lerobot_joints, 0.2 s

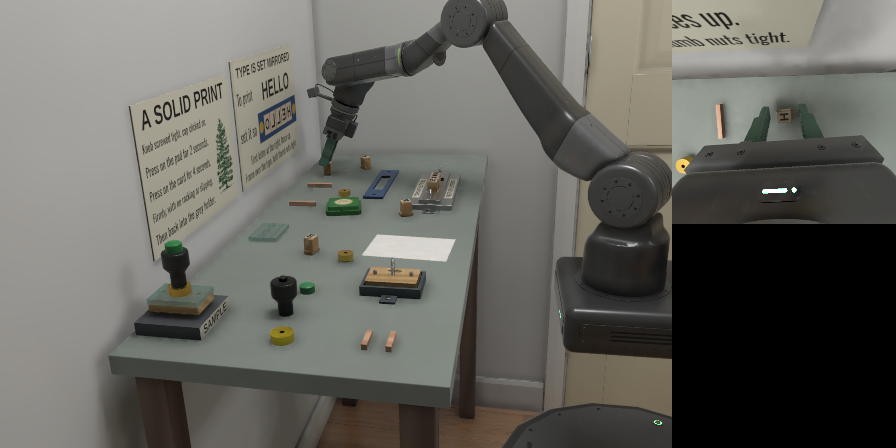R joints 26 53 46 12 60 -33, 713 -343 40, 39 2 -92, 4 -100 0, 40. Torso joints 295. Base. Camera 289 1219 441, 24 -91 -33, -97 -23 -6
{"j1.pos": 26.0, "j2.pos": 53.4, "j3.pos": 46.4, "j4.pos": 12.4, "j5.pos": 60.4, "j6.pos": -32.6, "grip.pos": 37, "t1.pos": 294.7, "forward.pos": 0.0, "left.pos": 0.0, "turn_left.pos": 0.0}

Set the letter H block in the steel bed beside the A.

{"j1.pos": 26.0, "j2.pos": 53.8, "j3.pos": 47.0, "j4.pos": 12.5, "j5.pos": 59.4, "j6.pos": -32.8, "grip.pos": 37, "t1.pos": 294.7, "forward.pos": 0.0, "left.pos": 0.1, "turn_left.pos": 0.0}
